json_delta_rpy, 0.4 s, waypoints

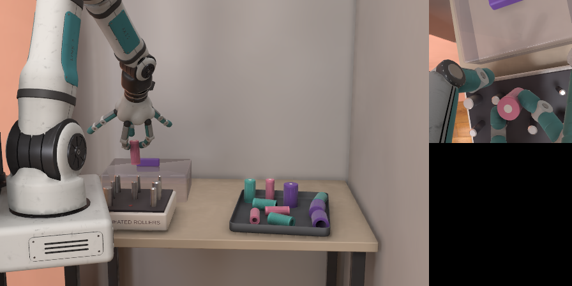R 278 521 201, -1 52 -85, 8 -85 -52, 37, tips 0 -24 146, 107 -35 134, 18 21 147, -19 21 147, -110 -35 132. Base. Camera 84 -1135 554, 24 95 -22, 97 -25 0

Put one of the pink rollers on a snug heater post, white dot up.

{"arm": {"position": {"x": -67.2, "y": -44.8, "z": -12.0}, "rotation": {"roll": -1.5, "pitch": 0.7, "yaw": 2.2}, "grip": 0.14, "thumb": {"thumb_x": 0.0, "thumb_y": -0.2, "thumb_z": 0.2}, "index": {"index_x": 6.0, "index_y": -2.0, "index_z": -5.0}, "middle": {"middle_x": -7.8, "middle_y": -0.4, "middle_z": -0.6}, "ring": {"ring_x": 9.6, "ring_y": -1.6, "ring_z": -1.5}, "little": {"little_x": -2.9, "little_y": -1.7, "little_z": -2.7}}, "base": {"forward": -0.2, "left": 0.0, "turn_left": 0.0}}
